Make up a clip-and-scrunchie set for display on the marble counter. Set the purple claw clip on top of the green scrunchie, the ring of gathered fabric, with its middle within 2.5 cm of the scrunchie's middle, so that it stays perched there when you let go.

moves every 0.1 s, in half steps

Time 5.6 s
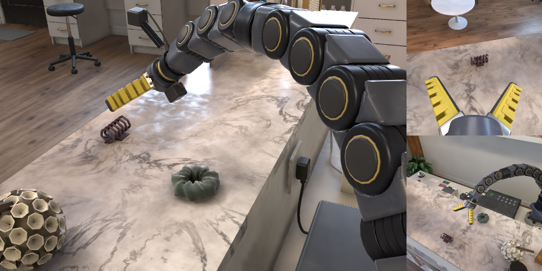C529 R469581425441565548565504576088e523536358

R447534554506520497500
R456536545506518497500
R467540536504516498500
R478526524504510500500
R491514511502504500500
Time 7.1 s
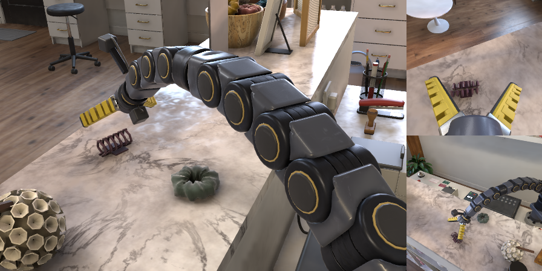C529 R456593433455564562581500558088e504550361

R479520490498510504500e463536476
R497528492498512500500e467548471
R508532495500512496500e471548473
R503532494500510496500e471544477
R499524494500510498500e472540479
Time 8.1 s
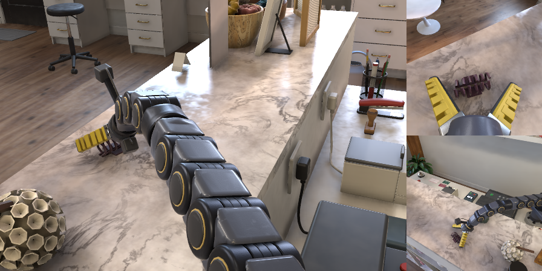C529 R455604430463564567587500549088e494567352

R498500500500500500460
R500502500500500500460
R500502500500500500460
R500500500500500500490
R500500500498500500490
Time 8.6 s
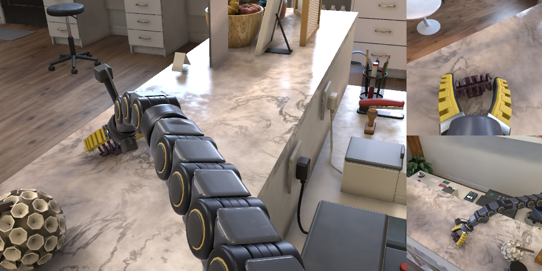C529 R455604430463565567587500549064e494567352

R504486498498498500490
R507464493500496498500
R518446484500490498500
R534438474500480500500
R539452470500478500500
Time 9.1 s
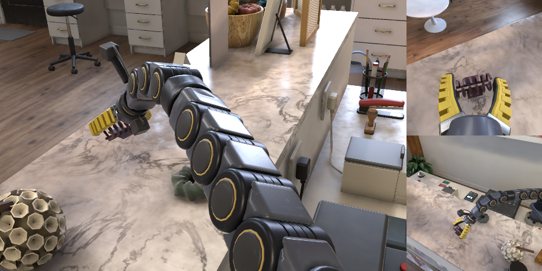C529 R461592426456565562582500558064e500558350

R535472470500482498500e547470483
R536484474498486498500e545478485
R536488474498488498500e564466497
R533490472498488500500e585458507
R537488468498484500500e600462514
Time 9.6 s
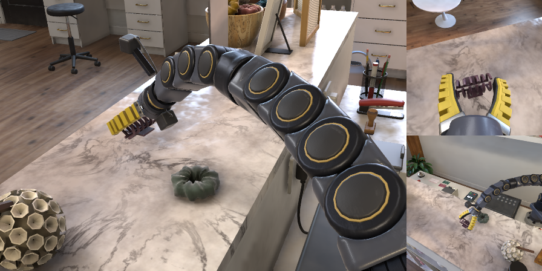C529 R470588418449566555573500568064e517549348

R544490463498482500500e604470511
R548492461500480500500e599478506
R556496454500478498500e603484502
R569500445498474498500e608484493
R571508443496472498500e601492488
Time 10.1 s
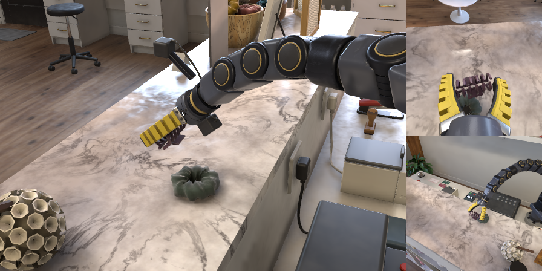C529 R484586405439566543557499582064e545543349

R565512447498474498500e587498485
R554514456498480498500e567504485
R543514465496484500500e551508487
R528510479498490500500e531506493
Re512502497
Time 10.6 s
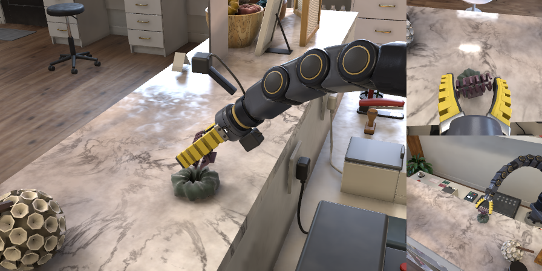C529 R496589396434567533544499590064e562543345

hold
R500502500498500500500
hold
hold
R492510499
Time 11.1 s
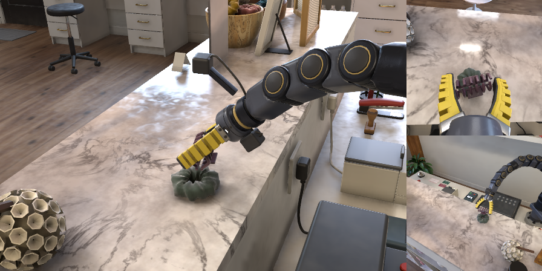C529 R495589396434567533544500590064e562543346

R482522500e483498510
R482526500e479498510
R488528499e485504510
R492522501e491506507
R496516500e493504507
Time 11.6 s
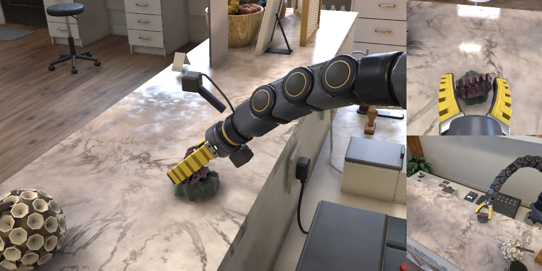C529 R492596396434567533544500590064e558544348

R498508500e496502502
Re498500502
hold
hold
R500502500502500500522
hold
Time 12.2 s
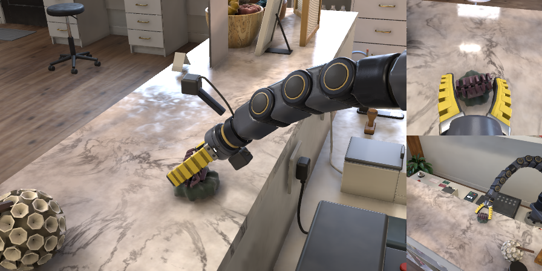C529 R492597396434567533544500590066e558544348

hold
hold
R502492500
R506472497
R512452495e506462483
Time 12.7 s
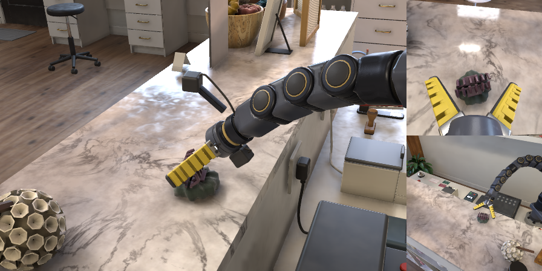C529 R492594396434567533544500590088e559543347

R521440490
R529438485
R534440482
R536448480
R536458482
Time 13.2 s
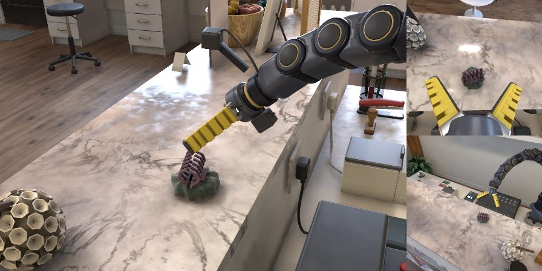C529 R500578392434567533545499590088e565532339

R529470485
R515484492
hold
hold
hold
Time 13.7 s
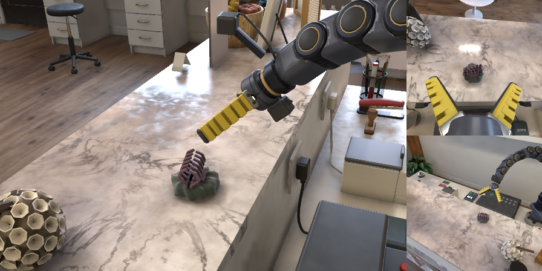C529 R504574390434567533544500590088e568530336

hold
hold
hold
hold
hold
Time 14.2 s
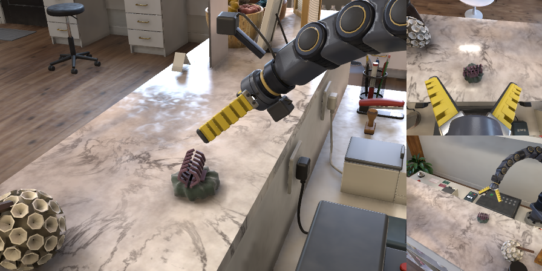C529 R504574390434567533544500590088e568530336

done
